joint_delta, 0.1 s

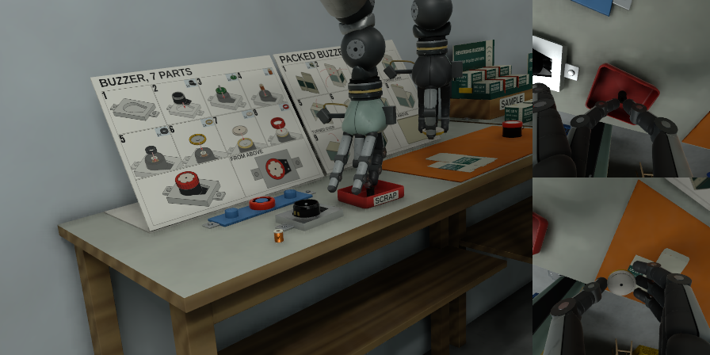R joints 84 70 -123 119 -56 -22 -151, 350 -364 97, 2 -3 -100, 26 -96 3, 39, tips 0 -29 145, 23 25 147, 0 28 147, -23 25 146. L joints 69 -17 -113 65 -66 -11 -97, 391 -152 42, -1 0 -100, 0 -100 0, 4, tips 0 12 145, 23 -99 132, 0 -10 147, -23 -99 132. Torso joints 881. Base. Camera -58 764 318, 58 -78 -25, -81 -58 -9

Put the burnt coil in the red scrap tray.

R500500500500500500500485t500502500i500499500m500496499 L512505511520488500511501t500500500i500497497m500500500r500497497 B500500500
